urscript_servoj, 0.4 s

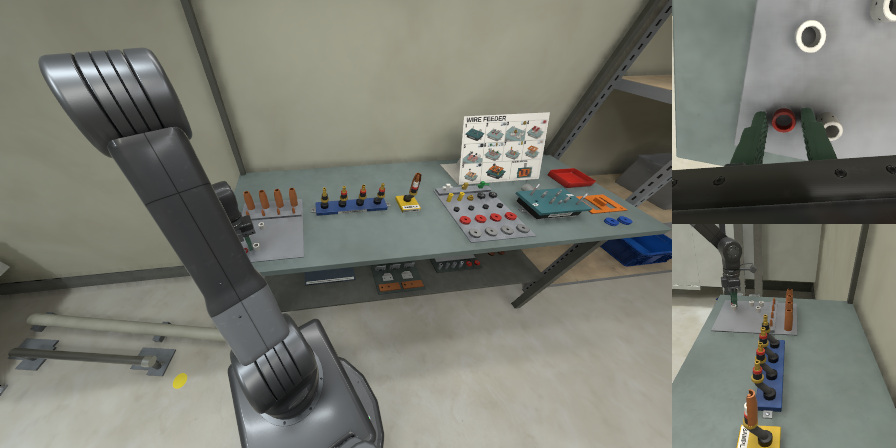R joints -9 35 101 0 43 11, 485 -2 14, 0 0 -100, -4 -100 0, 33. Torso joints 431. Base. Camera -97 -40 620, 62 -35 -70, -49 -87 0
servoj([-0.1488, 0.6190, 1.7683, 0.0013, 0.7538, 0.1911])
rq_move(179)
set_torso([0.431])
set_base([0.000, 0.000, 0.0000])

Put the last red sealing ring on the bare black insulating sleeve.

servoj([-0.1488, 0.6118, 1.7672, 0.0013, 0.7620, 0.1910])
rq_move(255)
set_base([0.000, 0.000, 0.0001])
